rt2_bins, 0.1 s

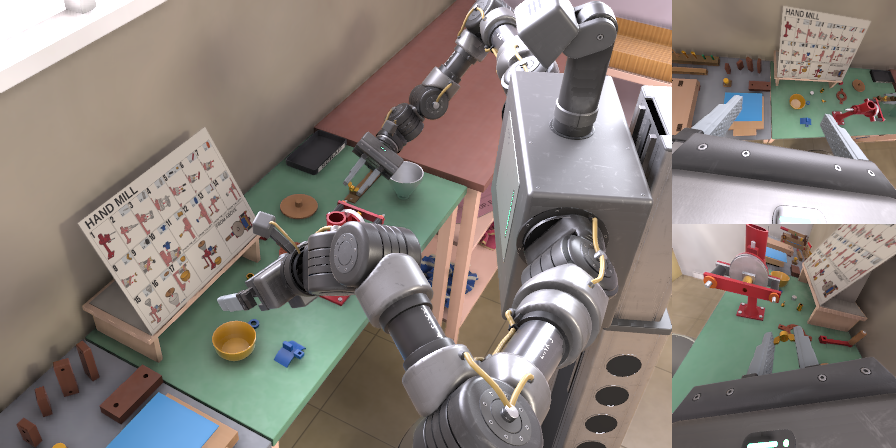R 416 -348 822, 50 80 -34, 82 -32 47, 28. L 511 272 1116, 60 -45 -66, -60 -80 0, 110. Base. Camera 318 1047 1908, 8 -75 -65, -99 -10 0

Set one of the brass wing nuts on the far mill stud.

0 127 133 130 135 123 130 220 128 128 128 128 128 128 0 128 128 128
